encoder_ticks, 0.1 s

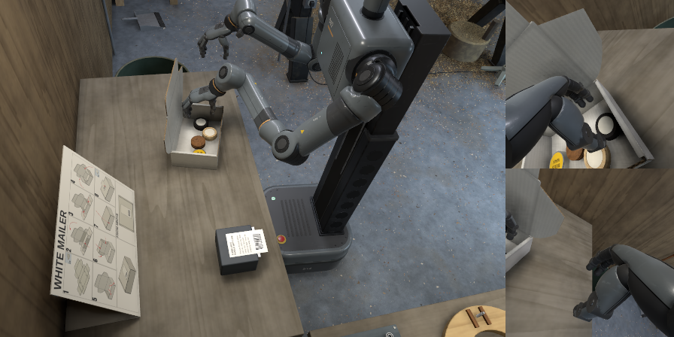R joints -9 13 1 133 4 -89 18, 456 -329 188, 0 0 -100, 97 -25 0, 68, tips 17 4 123, 27 89 125, 6 89 124, -16 89 121. L joints 39 10 -69 88 5 -76 71, 519 -122 87, 0 0 -100, -99 17 0, 67, tips 17 -5 124, 27 -88 125, 6 -89 125, -16 -88 121. Torso joints 745. Base. Camera 560 927 1105, -16 -59 -79, -99 13 10
1946,2200,2060,3564,2090,1041,2254,68,17,4,123,27,89,125,6,89,124,-16,89,121,2489,2167,1268,3048,2100,1185,2854,67,17,-5,124,27,-88,125,6,-89,125,-16,-88,121,745,0,0,2048

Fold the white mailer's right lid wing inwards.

1940,2200,2058,3559,2089,1050,2254,68,17,5,123,27,88,125,6,88,124,-16,89,121,2488,2166,1264,3041,2097,1191,2856,67,16,-4,124,28,-88,125,6,-88,125,-16,-88,121,770,0,0,2048
